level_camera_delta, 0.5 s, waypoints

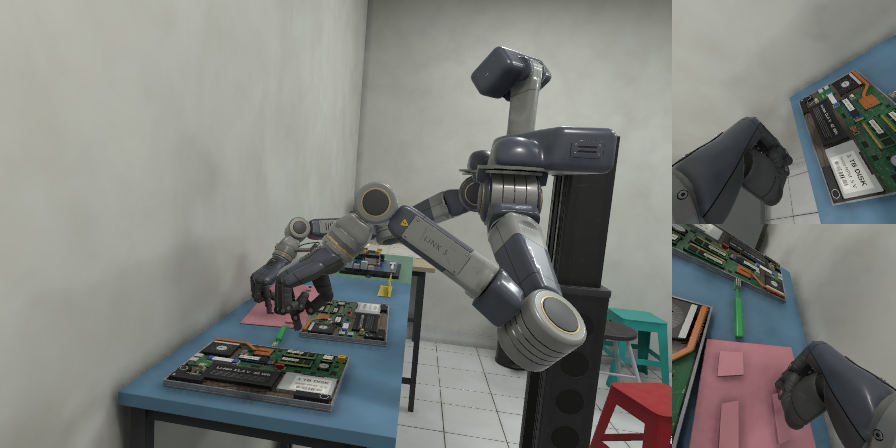R -159 380 1214, 0 100 0, -62 0 -79, 0, tips 21 44 80, 18 47 124, 6 43 74, -10 40 66, -22 38 59. L -46 251 729, 0 100 1, 100 0 2, 0, tips 21 -44 80, 17 -48 124, 6 -43 74, -10 -41 66, -22 -39 60. Base. Camera 404, 1 11 99, 100 -7 0

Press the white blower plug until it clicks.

R500505530499502500500t501500500i500500500m500500500r500500500l500500500 L500500500t501499500i500500499m500500500r500500500l500500500 B500500500
